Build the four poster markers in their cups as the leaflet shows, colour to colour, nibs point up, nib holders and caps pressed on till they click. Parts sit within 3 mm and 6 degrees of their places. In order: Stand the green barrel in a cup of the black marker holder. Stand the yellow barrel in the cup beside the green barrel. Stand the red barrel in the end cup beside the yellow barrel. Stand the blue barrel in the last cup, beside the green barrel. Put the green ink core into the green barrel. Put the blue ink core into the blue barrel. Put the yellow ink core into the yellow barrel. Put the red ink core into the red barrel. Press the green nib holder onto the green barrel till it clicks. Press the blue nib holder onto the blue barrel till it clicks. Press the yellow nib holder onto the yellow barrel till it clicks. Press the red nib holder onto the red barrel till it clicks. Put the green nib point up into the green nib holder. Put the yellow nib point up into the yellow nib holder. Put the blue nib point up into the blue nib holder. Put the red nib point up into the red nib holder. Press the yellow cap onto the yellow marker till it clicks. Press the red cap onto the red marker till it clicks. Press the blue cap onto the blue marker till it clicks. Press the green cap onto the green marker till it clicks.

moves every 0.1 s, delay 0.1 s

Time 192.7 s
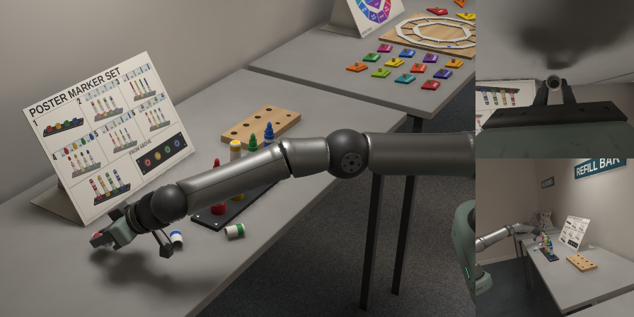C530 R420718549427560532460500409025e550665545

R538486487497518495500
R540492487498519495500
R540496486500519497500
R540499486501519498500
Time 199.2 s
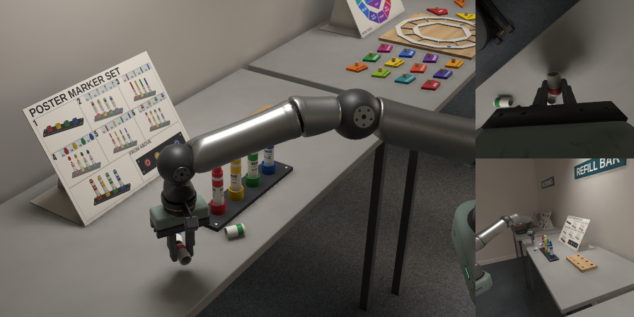C530 R466716532497599510409502459025e554646550

R503473512517503505500
R504475514517502505500
R505476517517502505500
R505477518517503505500
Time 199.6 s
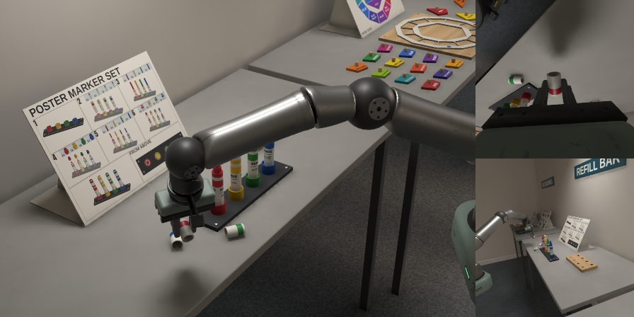C530 R468704538491593536407505464025e559637543

R505479518517503505500
R506479519517502506500
R506479520517502506500
R506481521517503505500
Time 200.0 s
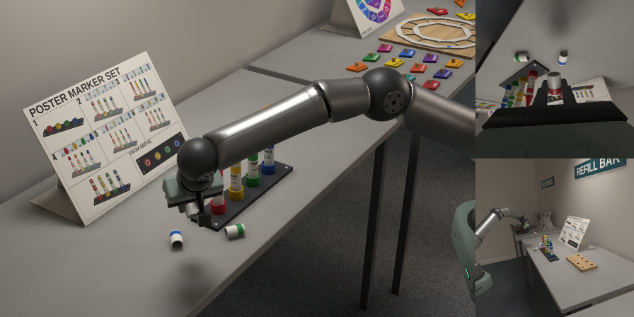C530 R471695547486580559405506469025e563629538

R507483522517503505500
R507483523517502506500
R507484523517502505500
R507485523517503505500
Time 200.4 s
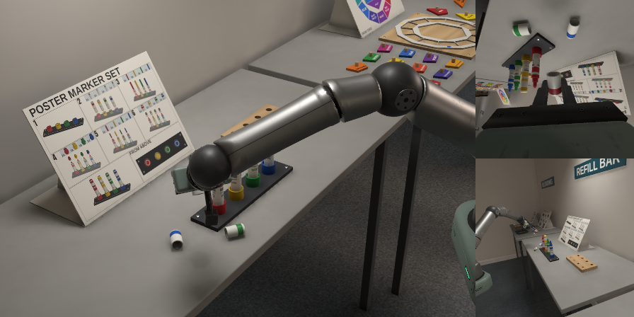C530 R474687557483560578404506474025e567625533

R508486524517503505500
R508487525517502505500
R508488525517502505500
R508490525517503506500
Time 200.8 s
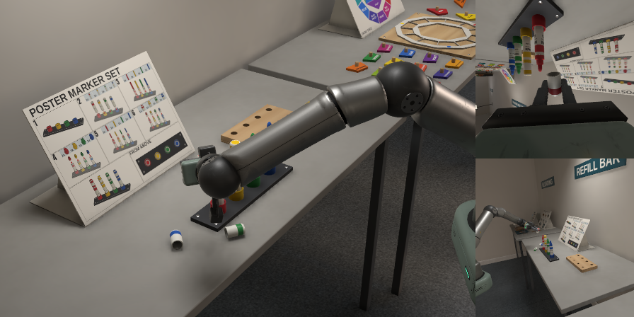C530 R478681568482537591402505479025e570623530

R508492525517503506500
R509494527517503505500
R509497527516502505500e495507499
R507505522511502503500
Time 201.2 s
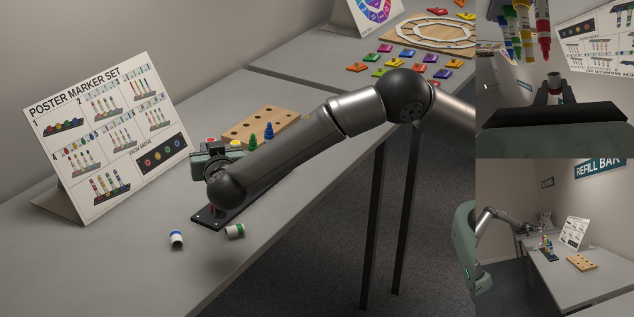C530 R482677579484510598401502484025e569625527

R506511517506501502500
R503508508503500501500
R501503502
hold
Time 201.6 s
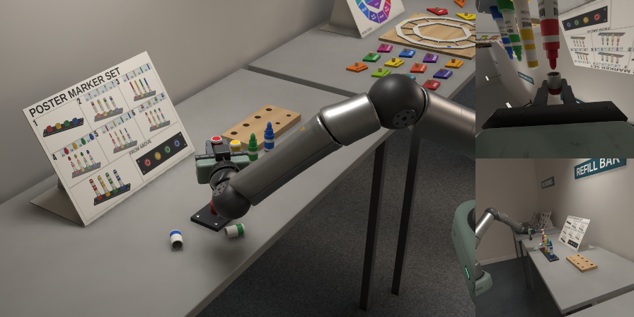C530 R484680585485501599401501485025e567628527

hold
R500506500
R500513500
R500515500
R500513500
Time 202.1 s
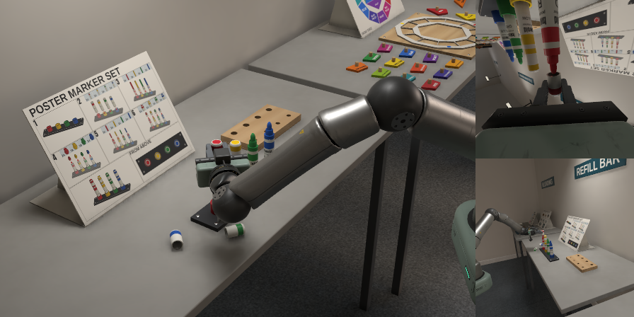C530 R484683585485501599401501485025e566630527

R500511500
R500509500
R500508500
R500508500
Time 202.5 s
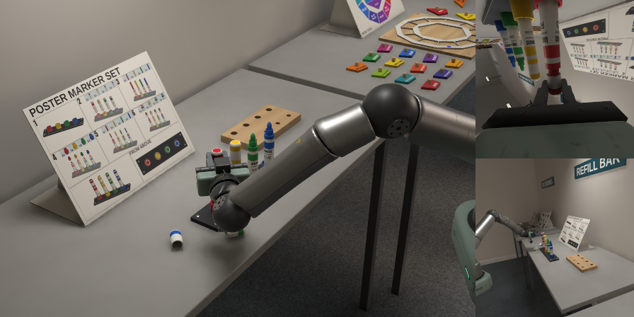C530 R484688585485501599401501485025e565633526

R500505500
hold
hold
R500503500
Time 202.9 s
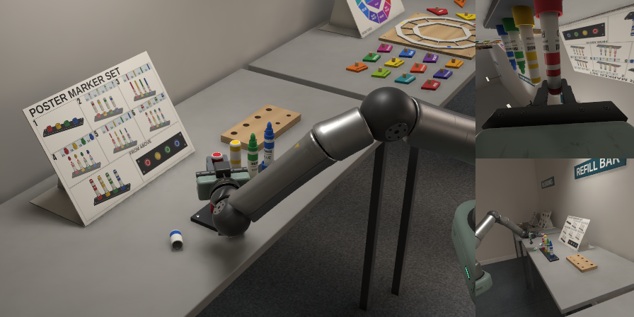C530 R484690585485501599401501485025e564634526

R500507500
R500508500500500500500
R500510499
R500510500
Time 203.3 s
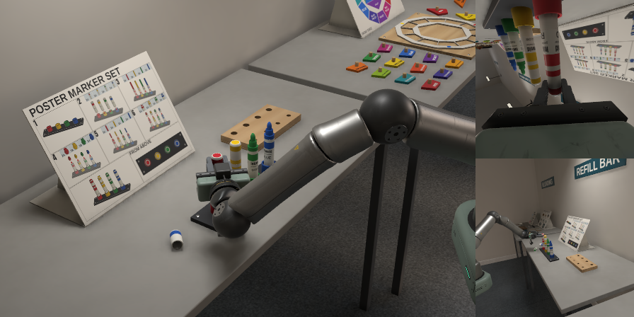C530 R484691585485500599401500485025e563635526

hold
R500506500
R500501500
R500498500
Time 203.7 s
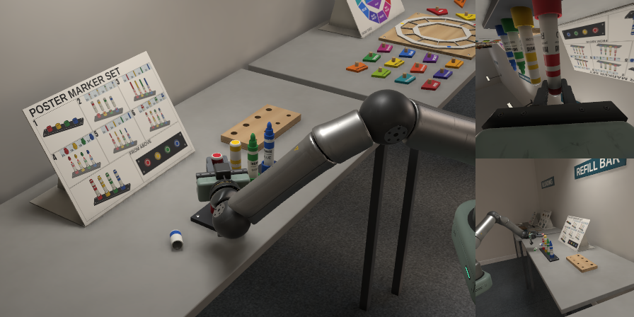C530 R484691585485499599401500485025e563635526

R500496500
R500496499
hold
hold
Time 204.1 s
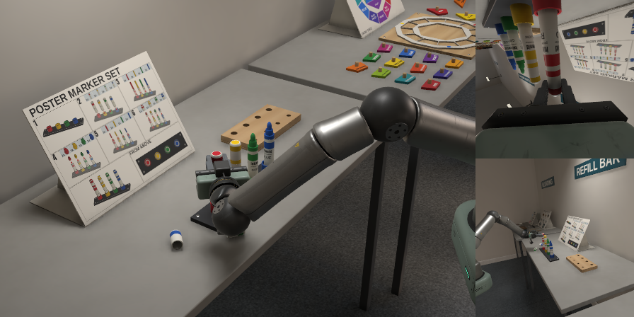C530 R484690585485500599401501485025e564634526

hold
R501502500
R501503500
R500503499
R500502499500500500519
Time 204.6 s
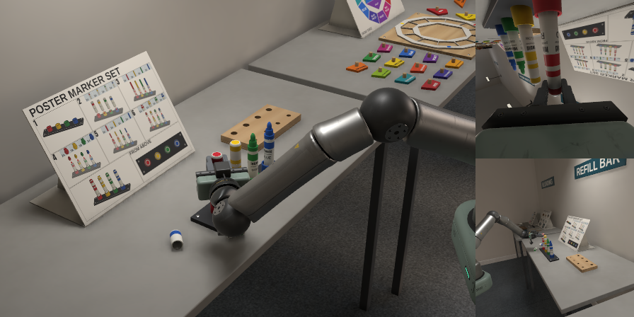C530 R484690585485500599401500485025e564634526

hold
hold
hold
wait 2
R500487500
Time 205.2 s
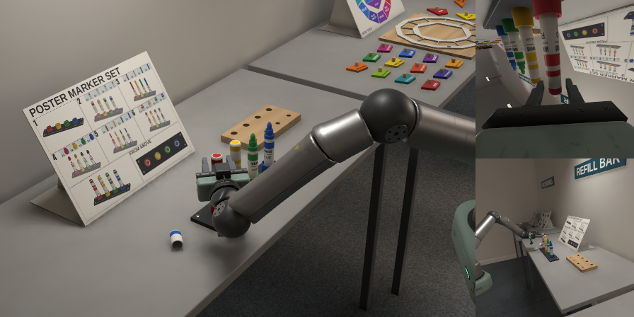C530 R484691585485500599401500485044e564635526

R500473500499500500500
R498465498494500499500
R495466494488500498508
R492473490484500497500
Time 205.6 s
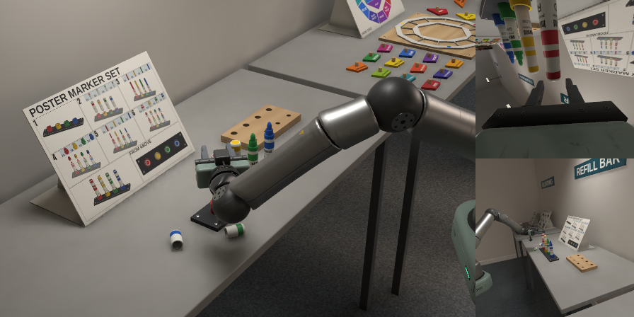C530 R483681584485504599401500485044e567628527

R489482486482499496500
R486492483482500496500
R484499481482500497500
R484506481482499497500
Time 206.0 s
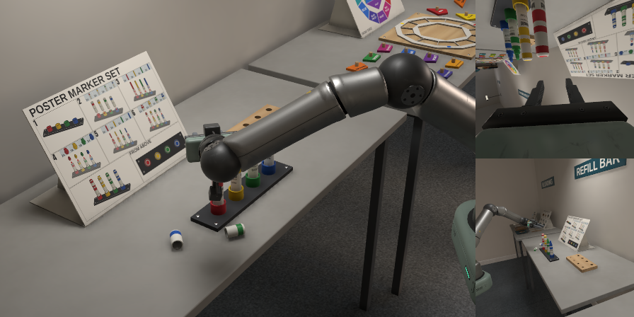C530 R479672578486531594401501485044e570621533

R485509482482499497500
R486514483482500496500
R487517484482500496500
R488518485481499497500
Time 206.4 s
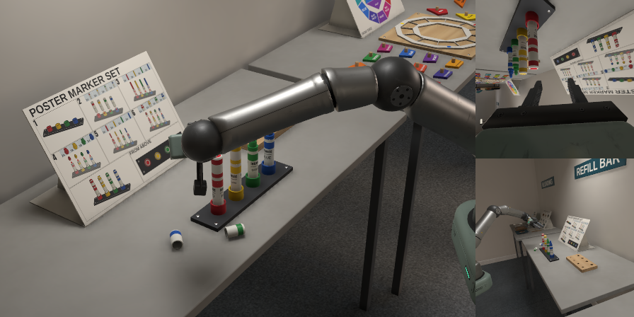C530 R472676570488556582401501484052e566625537

R489520486481499497500
R490521487482500497500
R490522488482500496500
R492522489482500496500
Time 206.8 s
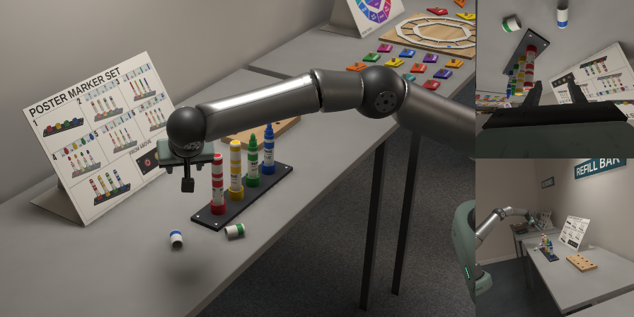C530 R467685564490578562401501483052e561631543

R493524491482500497500
R495524491482499497500
R497525493481499497500
R497525494481500497500
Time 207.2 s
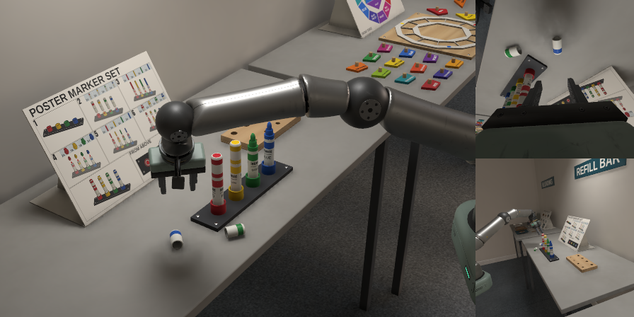C530 R463695559494592538402501483052e556639549

R495525494482500496500
R495529494482500496500
R497531496483500497500
R498529499489500499500
